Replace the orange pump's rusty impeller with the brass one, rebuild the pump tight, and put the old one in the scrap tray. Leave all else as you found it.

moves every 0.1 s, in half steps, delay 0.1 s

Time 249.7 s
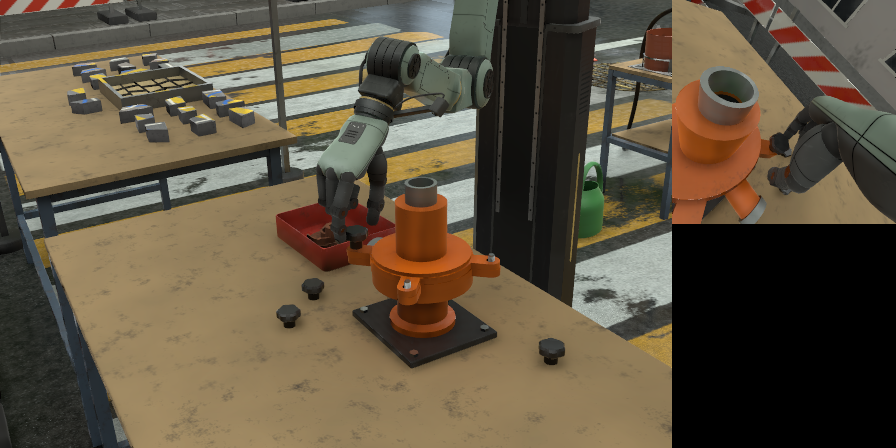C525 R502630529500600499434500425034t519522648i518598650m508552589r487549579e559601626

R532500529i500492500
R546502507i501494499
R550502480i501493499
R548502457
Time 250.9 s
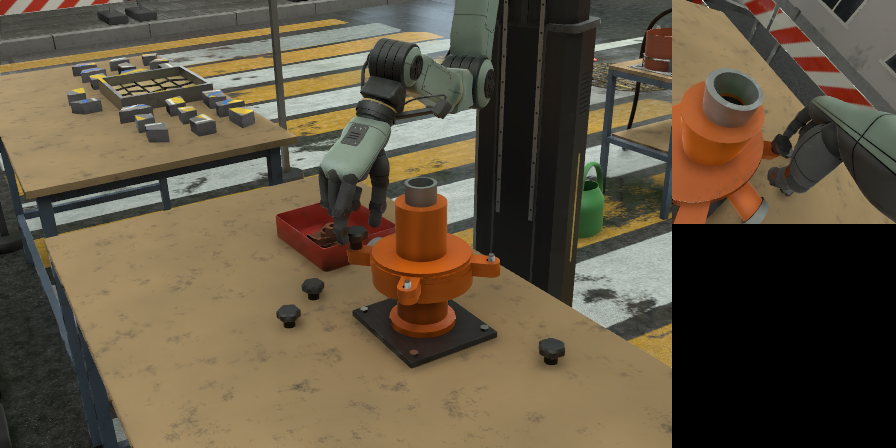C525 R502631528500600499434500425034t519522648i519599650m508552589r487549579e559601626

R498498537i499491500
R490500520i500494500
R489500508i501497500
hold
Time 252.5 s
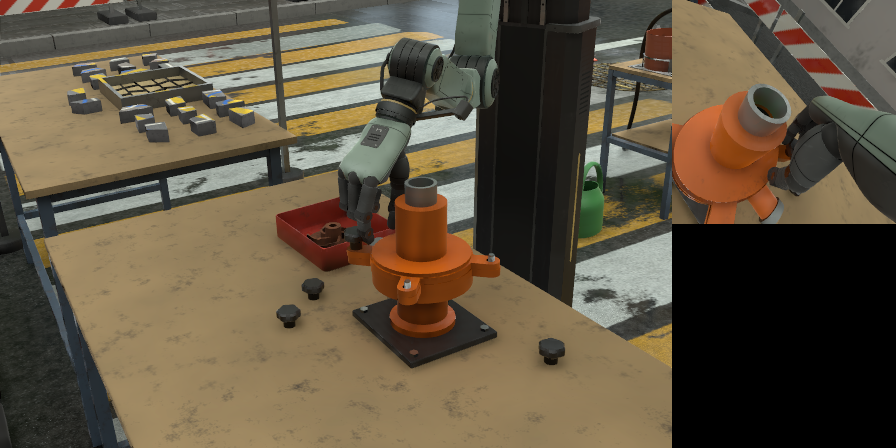C525 R510631521500600501435500424029t519522648i520589650m508552589r487549579e561600622

R467500544i499502500
R483498561i500497500
R495498560i501492499
R523500558i502486499
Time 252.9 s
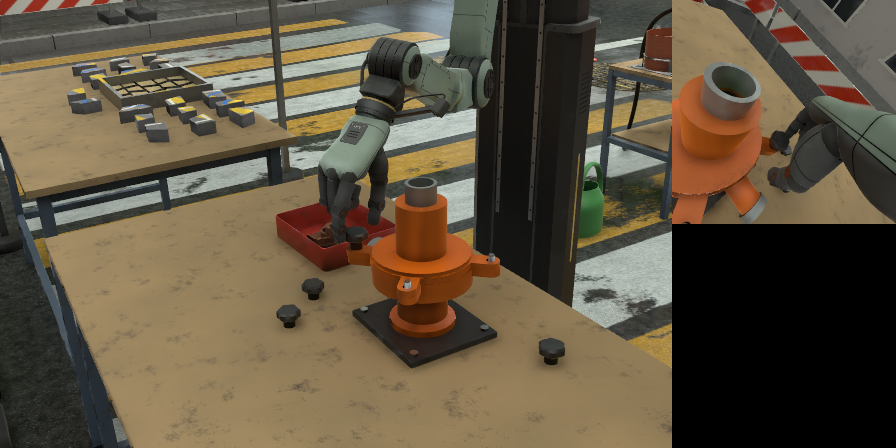C525 R503631530500600500435500424036t519522648i518601650m508552589r487549579e560601627

R549500546i502485499
R550500502i502486499
R533500456i501496500
R513502437i500502501
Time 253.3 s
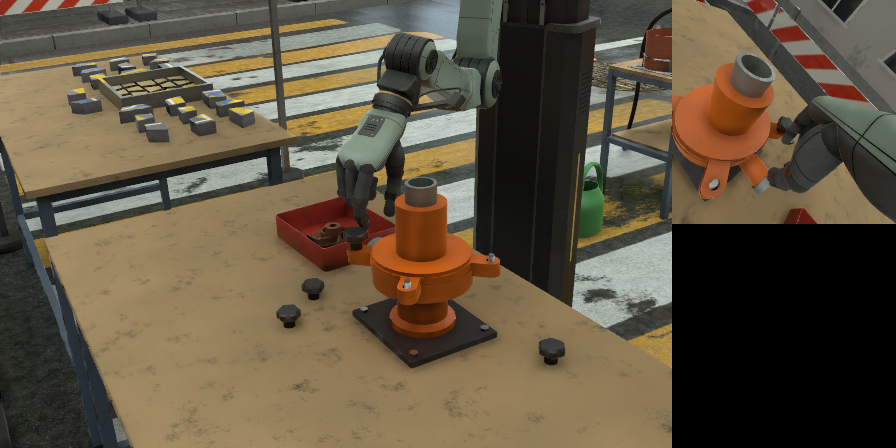C525 R511630534499600500435499424028t519522648i520586649m508552589r487549579e564603633

R500504442i499505501
R475502446i498511502
R454500457i498513501
R453500499i498511501
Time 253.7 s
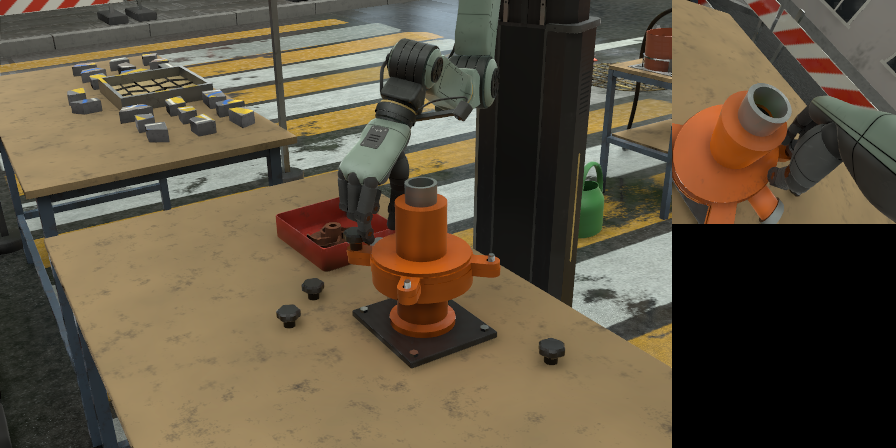C525 R508631520500600501435500424030t519522648i519591650m508552589r487549579e559599620

R468500542i500503500
R483498561i500498500
R489498559i500493499
R484500537i501486499
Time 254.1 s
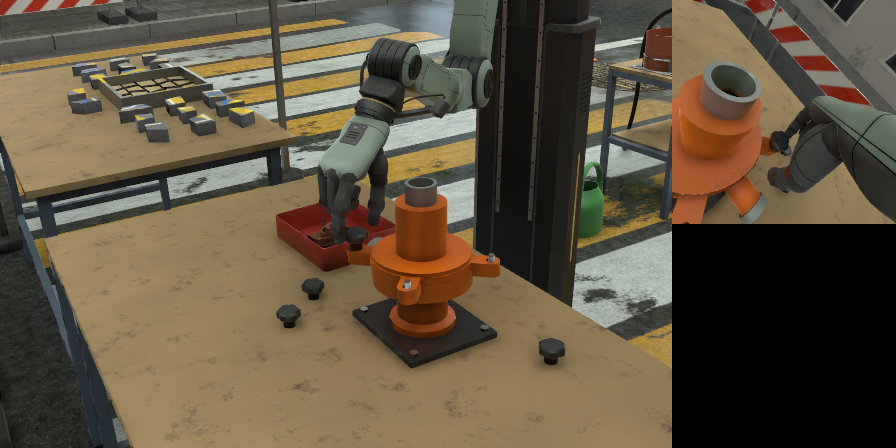C525 R503631529500600500435500424036t519522648i518602650m508552589r487549579e559600625

R478502509i502486499
R480502477i501496500
R493500454i500501500
R509500451
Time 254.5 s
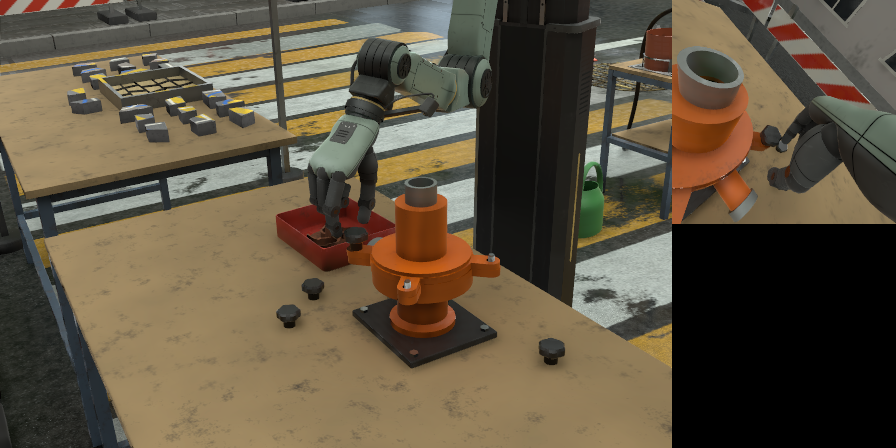C525 R499631527500600500435500424029t519522648i520589650m508552589r487549579e557599623

R519500461500496500500
R516498477500476500500
R505498494498452499500
R497500501498440499500
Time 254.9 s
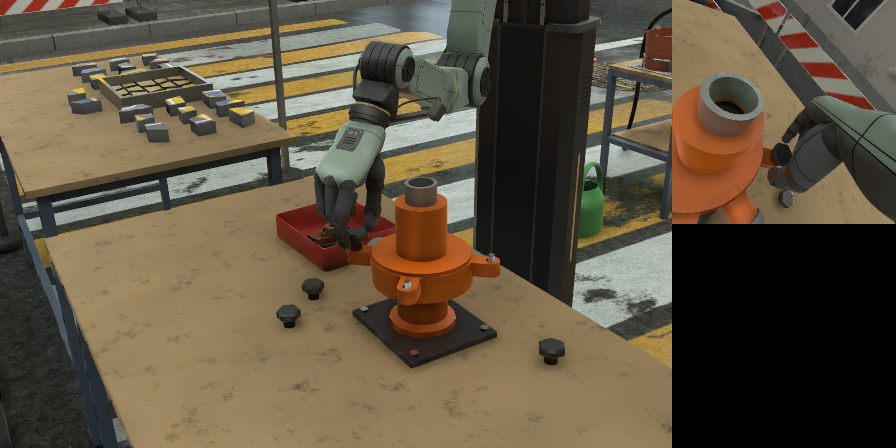C525 R502631521500600501450501413030t519522648i520590649m508552589r487549579e555598620

R496500503498436499500
R497500501500434500500
R500500500500432500500
R500498500498430499500
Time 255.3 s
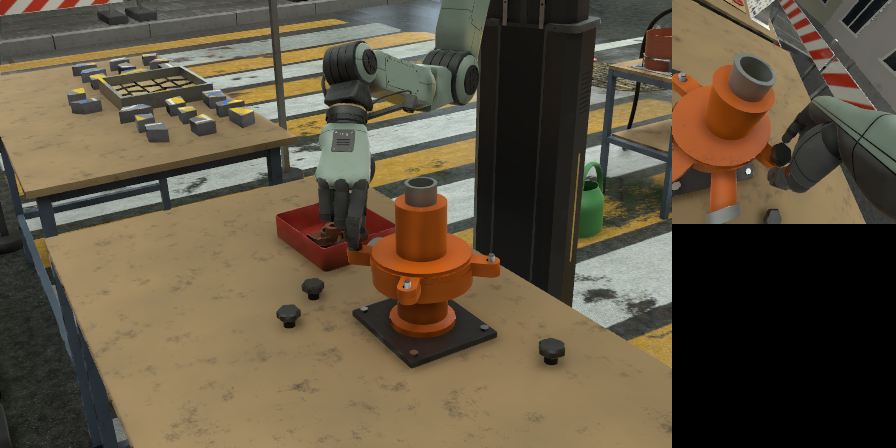C525 R502631521499600500498500400030t519522648i520590649m508552589r487549579e548595618

R499500502499426497500
R497500501501424498500
R497500501500422500500
R500500500500420500500
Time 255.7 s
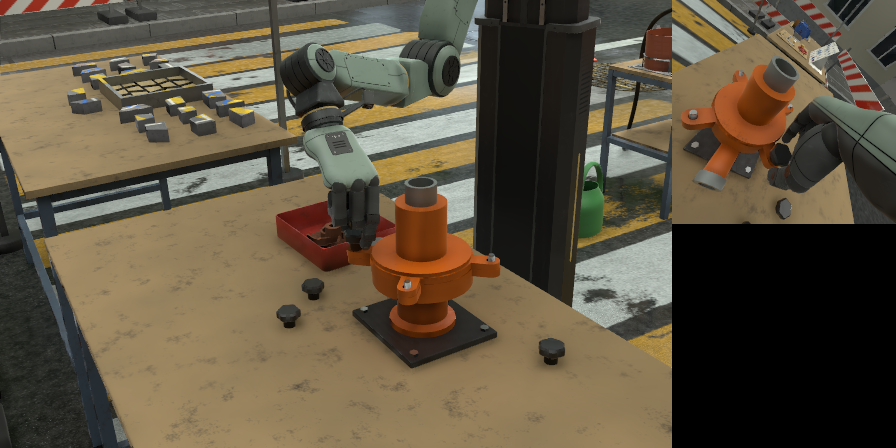C525 R502631521499600500553500415030t519522648i520590649m508552589r487549579e537587609

R500498500501422498500
R500498500501428498500
R500498500502434501500
R500498500502440501500
